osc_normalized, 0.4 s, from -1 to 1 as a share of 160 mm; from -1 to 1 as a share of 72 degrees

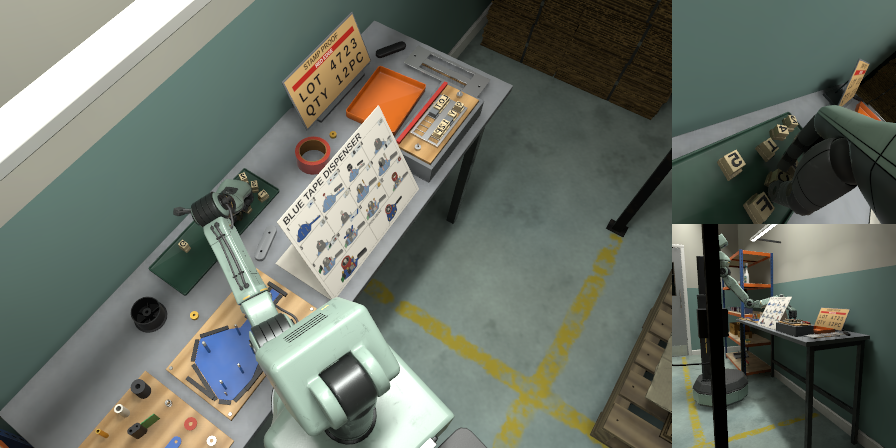R 753 -216 884, 2 -2 -100, 61 -80 3, 4, tips 20 40 149, 21 73 150, 8 52 90, -13 49 80. Base. Camera -93 104 2296, 39 -31 -87, -65 -76 -2

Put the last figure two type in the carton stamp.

[0.000, 0.000, 0.066, 0.000, 0.000, 0.000, 1.00, 0.005, 0.066, -0.016, 0.011, -0.073, -0.021, 0.001, -0.001, -0.041, 0.000, 0.003, -0.034, 0.000, 0.000, 0.000]
